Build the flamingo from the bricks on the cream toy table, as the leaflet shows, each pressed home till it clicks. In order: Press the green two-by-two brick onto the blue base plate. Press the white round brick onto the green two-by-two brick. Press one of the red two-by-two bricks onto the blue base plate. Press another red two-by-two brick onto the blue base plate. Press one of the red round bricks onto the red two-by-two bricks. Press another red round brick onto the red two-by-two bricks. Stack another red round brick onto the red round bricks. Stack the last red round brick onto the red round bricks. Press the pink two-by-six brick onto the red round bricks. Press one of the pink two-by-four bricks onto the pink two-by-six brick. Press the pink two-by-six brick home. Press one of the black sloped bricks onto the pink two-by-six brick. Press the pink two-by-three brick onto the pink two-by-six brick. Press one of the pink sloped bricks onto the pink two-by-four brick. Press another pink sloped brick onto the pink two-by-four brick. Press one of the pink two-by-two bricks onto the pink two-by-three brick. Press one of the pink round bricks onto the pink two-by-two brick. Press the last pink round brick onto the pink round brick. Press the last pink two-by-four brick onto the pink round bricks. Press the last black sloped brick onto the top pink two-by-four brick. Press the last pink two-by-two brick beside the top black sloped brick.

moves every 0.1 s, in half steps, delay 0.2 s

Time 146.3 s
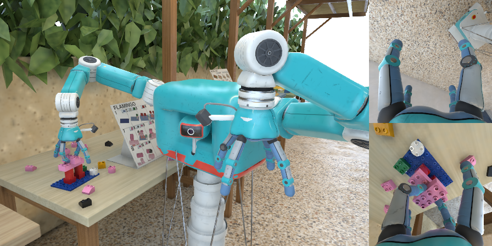C514 R397595495498600501468500405025t500481622i576500622m500519622r424500622e396515563 L534551366501600501430500571126t500573623i573500623m500427623r427500623e596530382

R500500500t500513494m500481491
R502500502t500499500m500499500
R502498502t500499500m500501500
R502496502t500498500m500502500
R500494502t500497500m500503500
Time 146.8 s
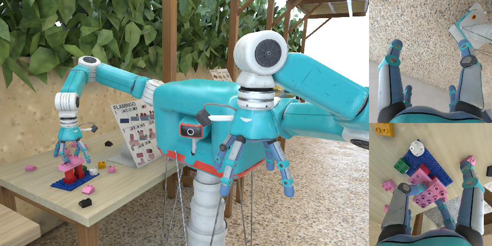C514 R397595495499600501468500405028t500479623i576500622m500521622r424500622e396515563 L534551365501600501430500571126t500573623i573500623m500427623r427500623e596530382

R500488500t500501500m500499500
R502472500t500493500i507500497m500507500r493500497
R506460494500502500500t500492500i512500494m500507500r488500493
R518466471500508500500i512500493m500507500r486500491
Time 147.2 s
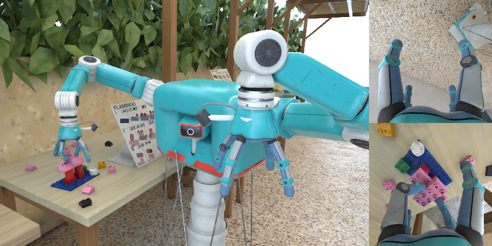C514 R397593495499600501468501405032t500478623i576500622m500523622r424500622e396515563 L534551366501600501430500571126t500573623i573500623m500427623r427500623e596530382

R533482446500516500500i513500491r488500491
R542498430500520500500m500502501r491500493
R548506423500522498500i507500494r494500495e501492412
R550510421498524498500
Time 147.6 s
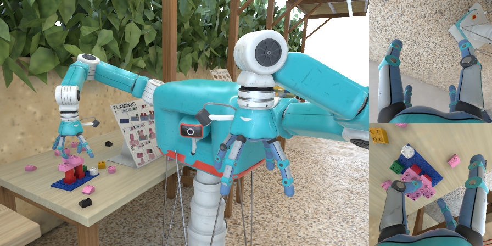C514 R402588487499600501460501408047t500470623i591500613m500530623r409500612e396512558 L534551366501600501430500571126t500573623i573500623m500427623r427500623e596530382

R550514419498526500500t500499501i502500498
R548522421500526500500i503500497r499500499
R546530423500524500500
R542538434498522500500
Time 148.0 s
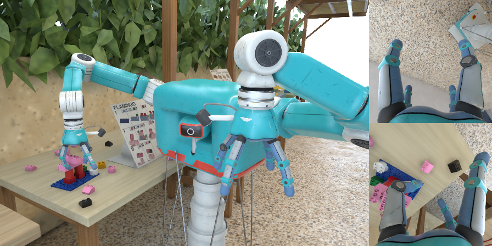C514 R413591469500600501444501417049t500469623i593500611m500531623r405500609e397512538 L534551366501600501430500571126t500573623i573500623m500427623r427500623e596529382

R533546446498520500500
R520550467498518500500e513526451
R513548483498514500500
R506528494498508500500
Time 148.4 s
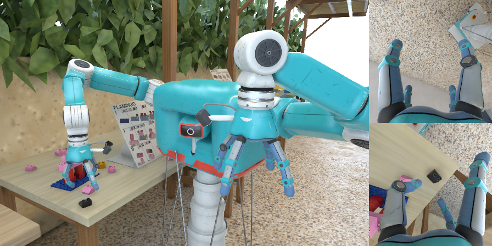C514 R422601456501600501431501428049t500469624i593500611m500531623r404500609e401518521 L534551366501600501430500571126t500573623i573500623m500427623r427500623e596529382

hold
hold
hold
R504508502
R504522502t500504500i503500497m500497500
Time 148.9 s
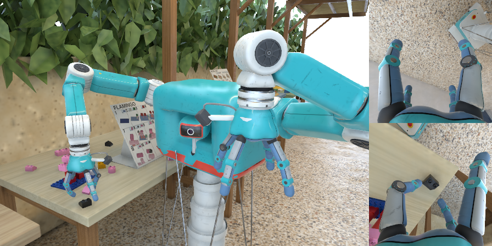C514 R423606454501600500427501432049t500469624i593500611m500531623r404500609e402521517 L534551366501600501430500571126t500573623i573500623m500427623r427500623e596530382

R504532502t500505498i502500498m500494498r501500501
R502532502500502502500t500504500i503500497m500496500r499500500
R502526502t500505500m500495500
R500516502
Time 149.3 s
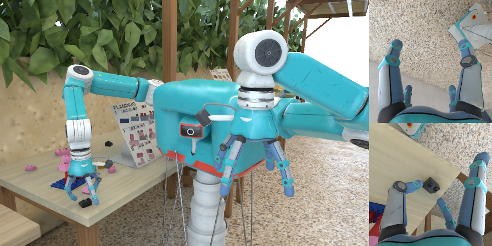C514 R423611454501600500427500432043t500472623i593500611m500528623r404500609e402524516 L534551366501600501430500571126t500573623i573500623m500427623r427500623e596530382

R500506502t500505500m500495500
Rt500505500m500495500
Rt500505500m500495500
Rt500503500m500497500
